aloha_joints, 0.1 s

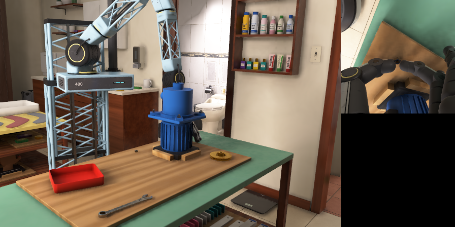R joints -46 43 -7 127 -60 4 55, 492 310 824, 20 -2 -98, 68 72 12, 6, tips 0 -17 158, 30 99 175, 0 13 161, -30 99 174. Torso joints 565. Base. Camera 1687 -441 1240, -84 50 -21, 51 86 2
[-0.811, 0.753, -0.130, 2.224, -1.048, 0.063, 0.962, 0.04, 0.000, -0.017, 0.158, 0.030, 0.099, 0.175, 0.000, 0.013, 0.161, -0.030, 0.099, 0.174, 0.565, 0.000, 0.000, 0.000]

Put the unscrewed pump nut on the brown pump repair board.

[-0.753, 0.723, -0.069, 2.223, -1.036, 0.113, 0.936, 0.08, 0.000, -0.021, 0.158, 0.030, 0.108, 0.170, 0.000, 0.018, 0.161, -0.030, 0.109, 0.169, 0.565, 0.000, 0.000, 0.000]
